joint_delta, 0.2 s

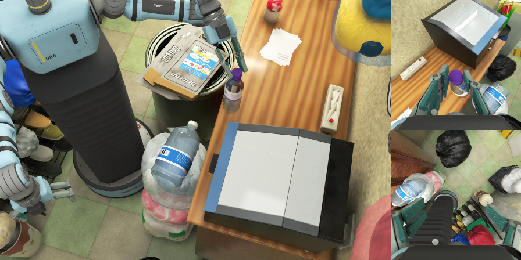R joints 105 0 3 0 -108 0, 553 -212 130, 0 0 -100, 0 -100 0, 120. L joints 54 62 112 62 -104 8, 457 428 219, 78 5 -63, -8 -98 -18, 31. Torso joints 497. Camera 938 17 1100, -37 21 -90, 48 88 1

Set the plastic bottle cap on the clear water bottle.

R492499518500491500500 L498500496500502497469
